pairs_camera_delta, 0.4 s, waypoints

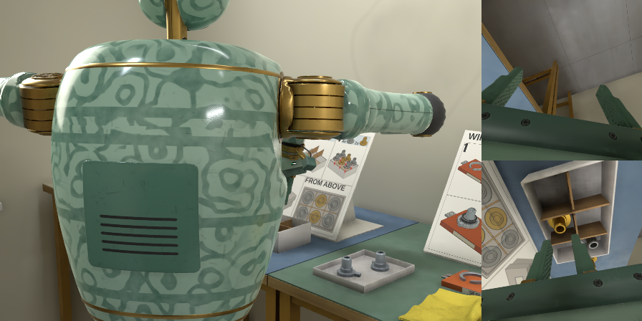R 90 96 1482, -16 92 35, -72 13 -68, 29. L -338 90 1511, 1 98 19, -100 2 -9, 110. Base. Camera 471, 0 -98 -19

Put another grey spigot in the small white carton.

R: position x=+2 y=-3 z=-3 rotation rx=-8.7 ry=+1.7 rz=-8.7 | L: position x=+0 y=+0 z=+0 rotation rx=-0.1 ry=+0.2 rz=-0.1 | base forward=+0 left=+0 turn_left=+0.0
